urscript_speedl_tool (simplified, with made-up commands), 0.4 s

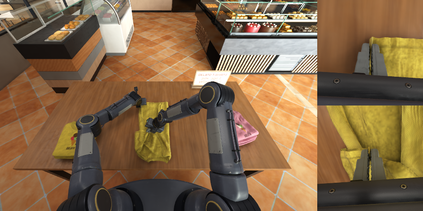R -68 762 442, -48 87 13, 86 49 -15, 4. L -140 775 690, 7 85 52, 100 -8 0, 3. Base. Head 0 49. Camera 1592, 0 75 66, 100 0 0

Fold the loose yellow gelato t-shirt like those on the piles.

right: speedl(in_tool([-0.057, -0.070, -0.072, -0.13, 0.32, 0.04]), a=5)
right: rq_move(243)
left: speedl(in_tool([0.008, 0.012, -0.017, 0.11, 0.02, 0.07]), a=5)
left: rq_move(252)
set_base([0.000, 0.000, 0.000])
set_head([0.00, 0.00])
